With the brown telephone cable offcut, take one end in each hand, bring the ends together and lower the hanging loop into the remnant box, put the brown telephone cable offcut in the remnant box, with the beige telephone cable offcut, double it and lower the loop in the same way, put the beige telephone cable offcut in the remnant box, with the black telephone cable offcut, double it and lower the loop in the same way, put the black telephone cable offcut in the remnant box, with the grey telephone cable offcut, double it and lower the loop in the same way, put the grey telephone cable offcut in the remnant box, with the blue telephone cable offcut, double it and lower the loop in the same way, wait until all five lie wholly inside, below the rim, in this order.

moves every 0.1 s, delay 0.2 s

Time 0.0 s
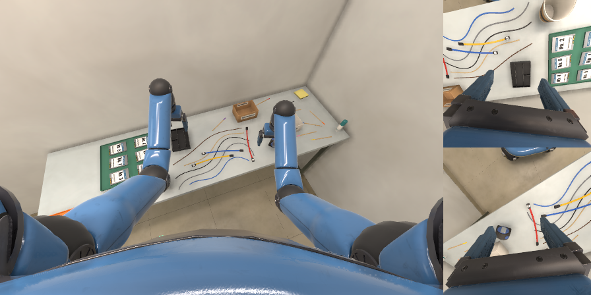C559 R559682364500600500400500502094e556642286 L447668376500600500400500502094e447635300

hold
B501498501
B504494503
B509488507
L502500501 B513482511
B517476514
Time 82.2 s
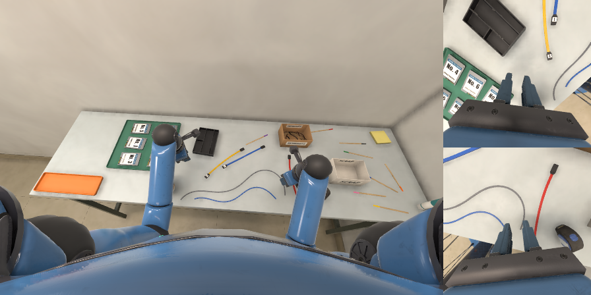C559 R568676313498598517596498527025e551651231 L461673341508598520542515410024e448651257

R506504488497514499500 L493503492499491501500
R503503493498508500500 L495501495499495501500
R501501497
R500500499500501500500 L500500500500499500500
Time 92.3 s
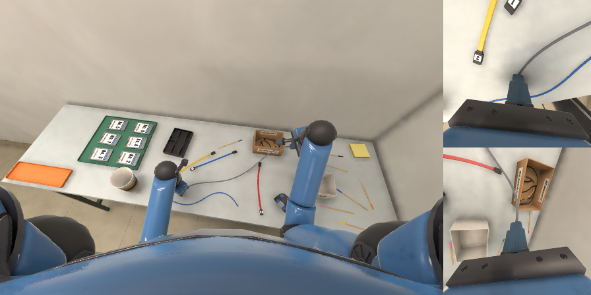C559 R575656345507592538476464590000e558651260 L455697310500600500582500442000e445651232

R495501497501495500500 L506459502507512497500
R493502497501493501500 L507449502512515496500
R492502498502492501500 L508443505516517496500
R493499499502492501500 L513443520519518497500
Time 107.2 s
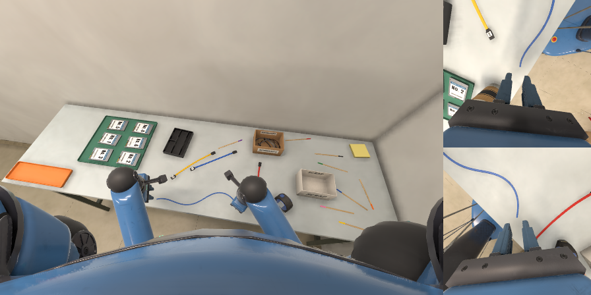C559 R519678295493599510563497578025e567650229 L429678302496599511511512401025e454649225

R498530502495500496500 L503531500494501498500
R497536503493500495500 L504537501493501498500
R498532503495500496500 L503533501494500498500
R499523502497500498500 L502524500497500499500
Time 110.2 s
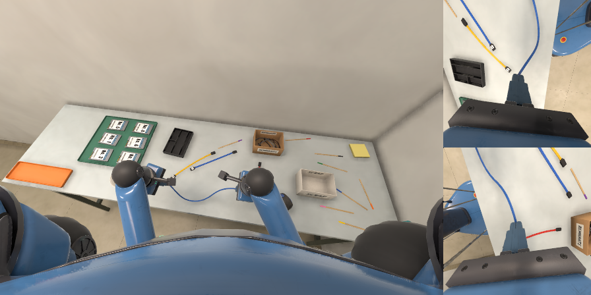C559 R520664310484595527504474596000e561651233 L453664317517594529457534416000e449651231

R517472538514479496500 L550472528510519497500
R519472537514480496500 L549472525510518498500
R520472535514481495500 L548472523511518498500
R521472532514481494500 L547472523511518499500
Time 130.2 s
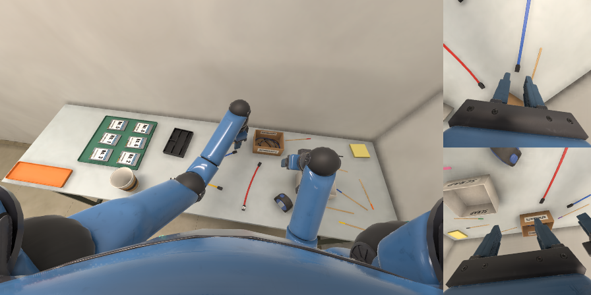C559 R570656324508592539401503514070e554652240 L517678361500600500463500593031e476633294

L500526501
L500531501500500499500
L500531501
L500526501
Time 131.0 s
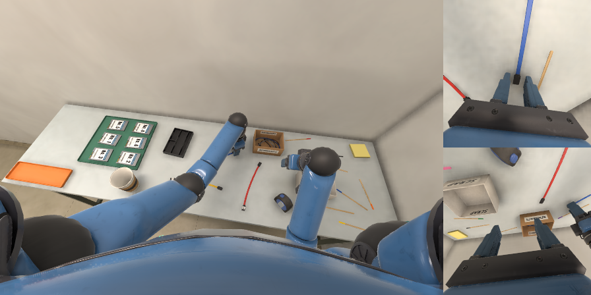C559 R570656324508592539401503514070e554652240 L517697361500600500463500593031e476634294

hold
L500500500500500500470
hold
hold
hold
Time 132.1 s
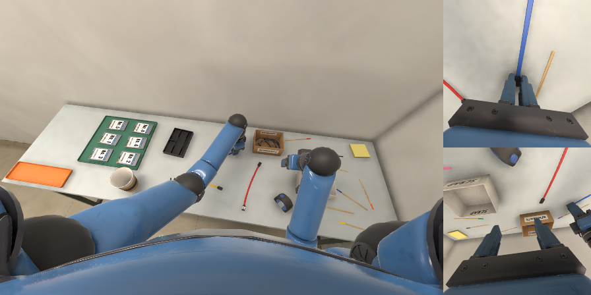C559 R570656324508592539401503514070e554652240 L517698362500600500463500593014e476634294

L499474487500507501500
L500468479500511500500
L501470470501515499500
L502477463501519499500
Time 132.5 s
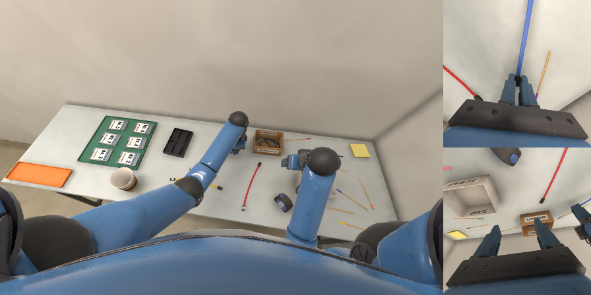C559 R570656324508592539401503514070e554652240 L517687356500600501472500596014e474637289

L502487458502522499500
L503498456502524499500
L502508456501524500500
L500515457499523501500
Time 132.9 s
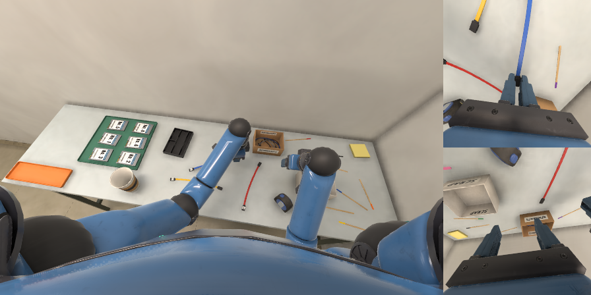C559 R570656324508592539401503514070e554652240 L518681339503600504504496600014e470644276

L499522459498522502500
L498526463498520502500
L497527471498515502500
L497525480499510501500
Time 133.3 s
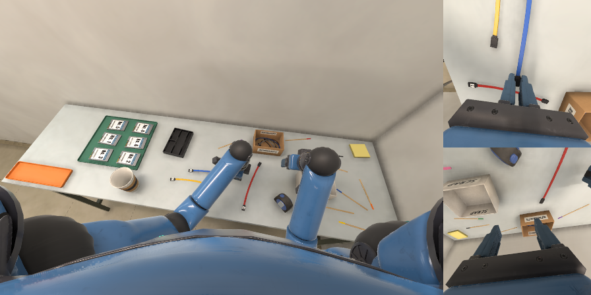C559 R570656324508592539401503514070e554652240 L518690321501600501536498593014e463649264

L499517489499506500500
L500508496500502500517
L500503499500500500500
hold
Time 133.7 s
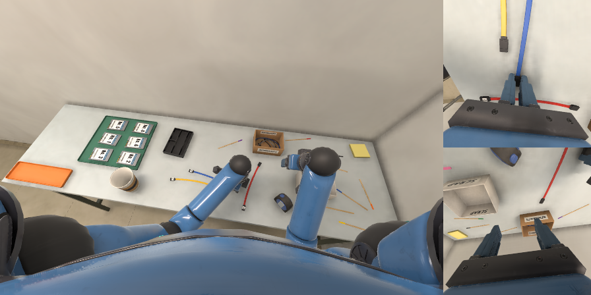C559 R570656324508592539401503514070e554652240 L517698315500600500546500589014e460650260

hold
hold
hold
hold
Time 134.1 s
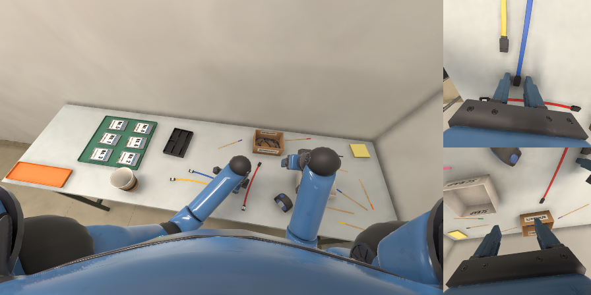C559 R570656324508592539401503514070e554652240 L517698315500600500545500589031e460650260

hold
L500495501
L499489501
L497480501501498499500
L493472503502496498503
L484467506504492496500
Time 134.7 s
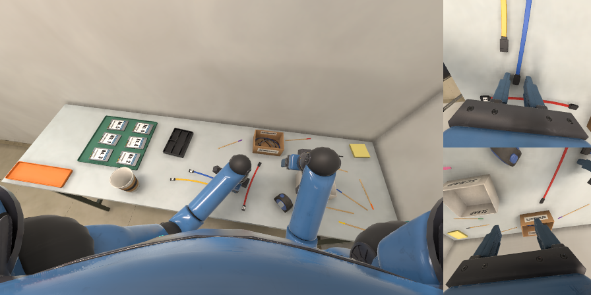C559 R570656324508592539401503514070e554652240 L517694315500600500545500589031e460650260

L475466509506487493511
L467467511508482492500
L461469513508479493517
L459470514508478493500
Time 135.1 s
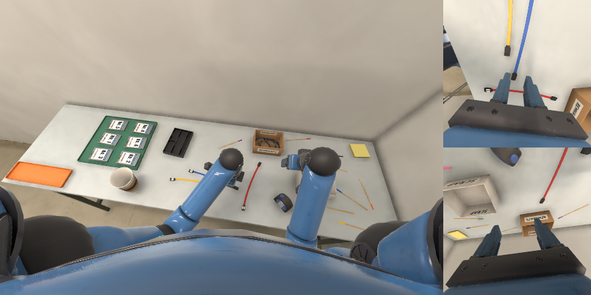C559 R570656324508592539401503514070e554652240 L508680318508599509530489595040e454651256

L460470515508478493508
L460469515508478493500
L460470515508478493508
L463473514508480494500
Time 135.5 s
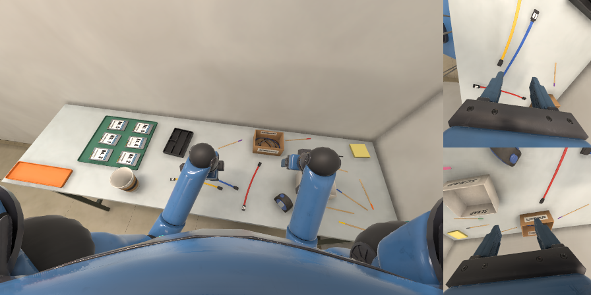C559 R570656324508592539401503514070e554652240 L491666325514596524496476597058e449652251

L469477512507483496505
L478483509505488497500
L487490506503492498500
L494495504
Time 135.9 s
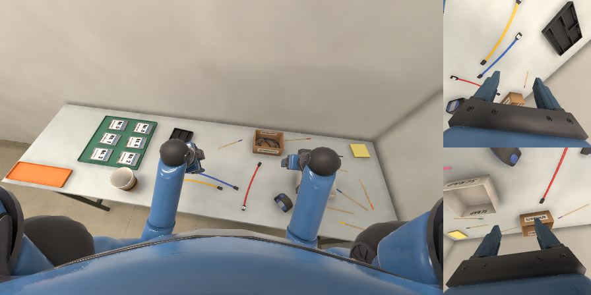C559 R570655324508592539401503514070e554652240 L476655330514591538467468589071e448652249

hold
L500500500
hold
hold
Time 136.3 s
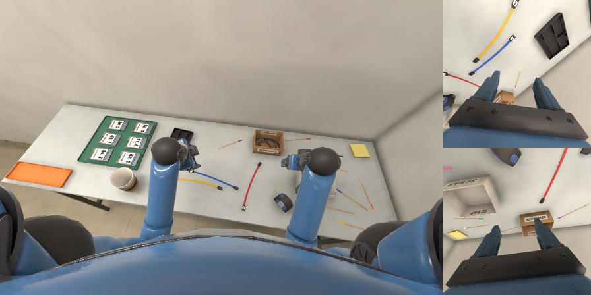C559 R570656324508592539401503514070e554652240 L474653331513591540463467587071e448652250

hold
hold
hold
hold
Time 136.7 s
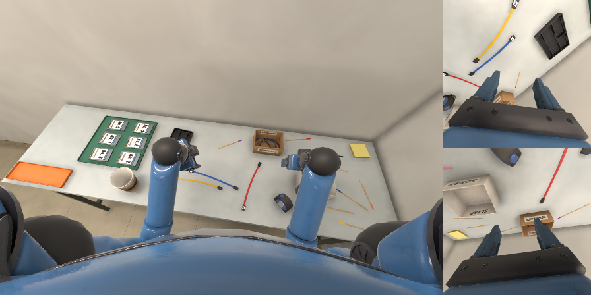C559 R570656324508592539401503514070e554652240 L474653331513591540463467587071e448652250

hold
hold
hold
hold
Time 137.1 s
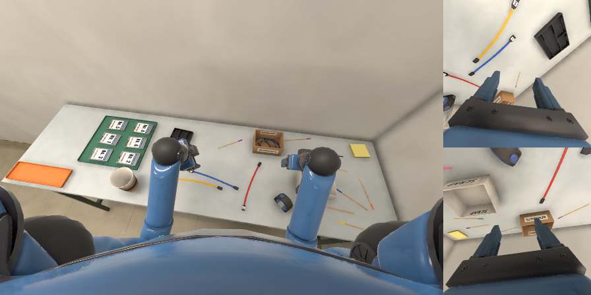C559 R570656324508592539401503514070e554652240 L474653331513591540463467587071e448652250

hold
hold
hold
hold
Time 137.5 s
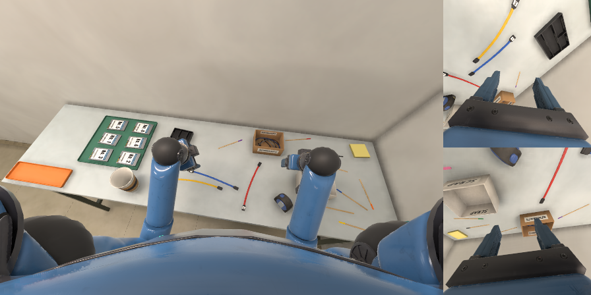C559 R570656324508592539401503514070e554652240 L474653331513591540463467587071e448652250

hold
hold
hold
hold
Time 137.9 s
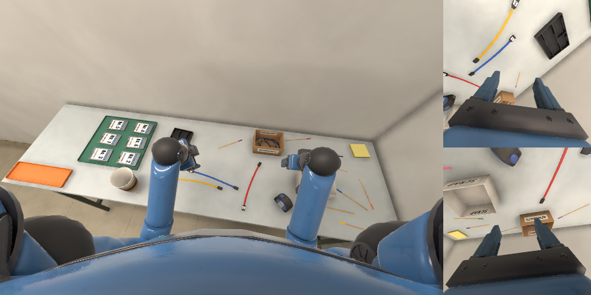C559 R570656324508592539401503514070e554652240 L474653331513591540463467587071e448652250

done
